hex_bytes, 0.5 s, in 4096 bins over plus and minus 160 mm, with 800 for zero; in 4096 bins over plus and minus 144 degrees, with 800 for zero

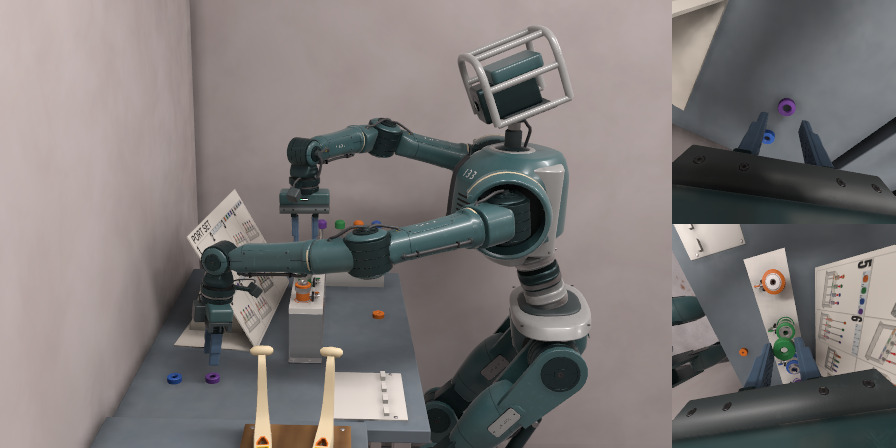R -60 534 1590, 2 100 0, -100 2 1, 30. L -243 704 1363, -11 99 -2, 34 2 -94, 44. Base. Camera 1525, 1 29 96, 100 -2 0

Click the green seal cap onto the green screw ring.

806809881800800800D658008008008008008009A1800800800
